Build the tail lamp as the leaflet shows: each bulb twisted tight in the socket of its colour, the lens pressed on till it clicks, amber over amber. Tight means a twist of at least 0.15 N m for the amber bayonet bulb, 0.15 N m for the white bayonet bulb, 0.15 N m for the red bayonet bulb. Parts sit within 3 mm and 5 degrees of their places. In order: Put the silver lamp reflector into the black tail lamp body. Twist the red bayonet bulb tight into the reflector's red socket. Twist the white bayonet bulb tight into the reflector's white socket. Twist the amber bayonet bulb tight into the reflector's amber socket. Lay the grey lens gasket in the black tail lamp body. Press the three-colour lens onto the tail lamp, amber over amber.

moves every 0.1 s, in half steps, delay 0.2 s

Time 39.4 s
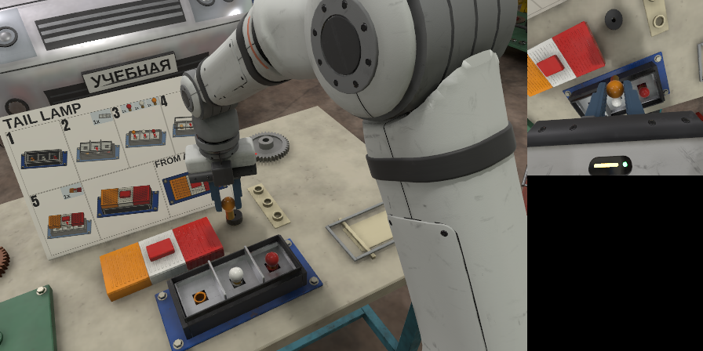C540 R477627378500600500598500518025e521523310

R464520420498474500500
R465536426498482500500
R473556443498490500500
R481568460
R492558481
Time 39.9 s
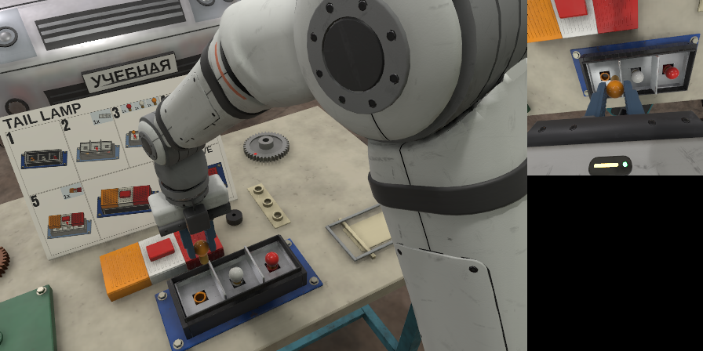C540 R467631357500600500591500542025e519520300

R497538492
R500518498
hold
hold
hold
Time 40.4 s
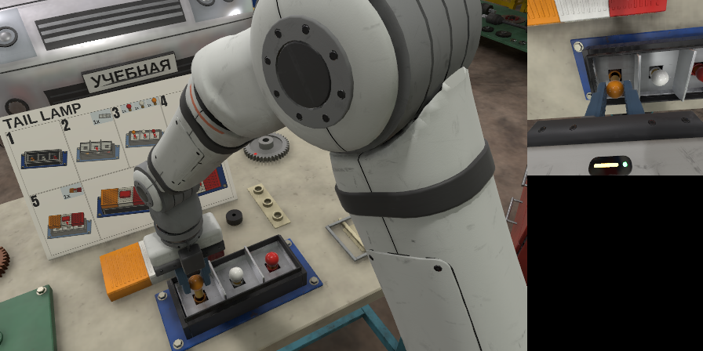C540 R464644351500600499590500544025e513523303

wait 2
R500504500
R500508500
R500510500
R500510500
R500512500
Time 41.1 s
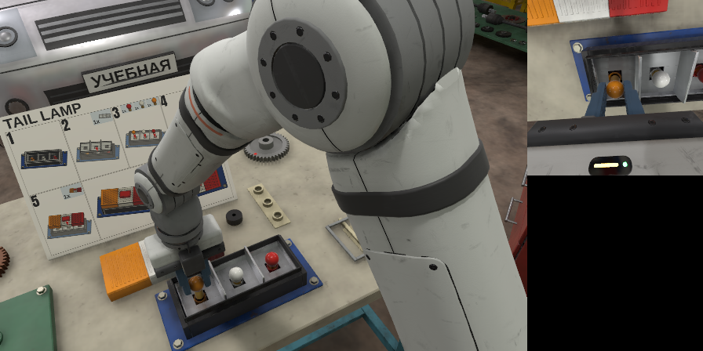C540 R464645351500600499590500544025e513523303

R500512500
R502512498
R502510498
R500510500
R500510500
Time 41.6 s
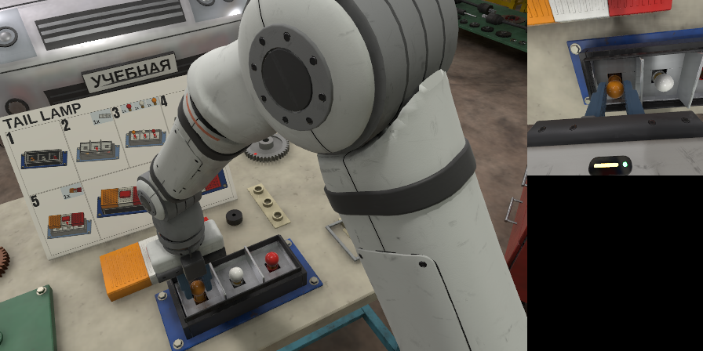C540 R464648351500600500590500544025e512524305

R500506500
hold
hold
R500502500502534500500
R500502500502570500500
R500502500500592500500
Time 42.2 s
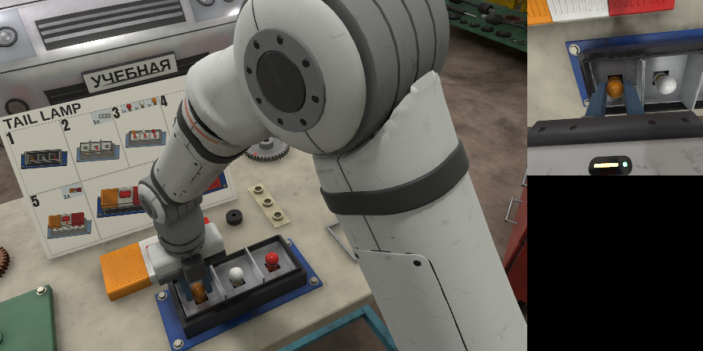C540 R464650351500600500590500544025e511525305

R500502500500604500500
R500502500500610500500
R500500500500612498500
R500500500500612498500
R500500500500608500500
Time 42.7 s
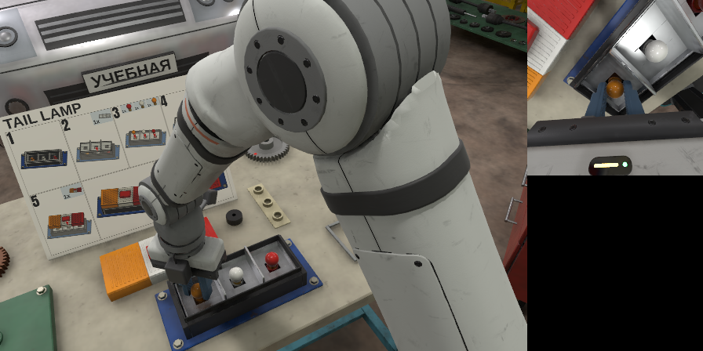C540 R464650351499600500593501463025e511525305

R500500500500596498500
R500500500500584498500
R500500500500566500500
R500500500500548500500
R500500500500526500500
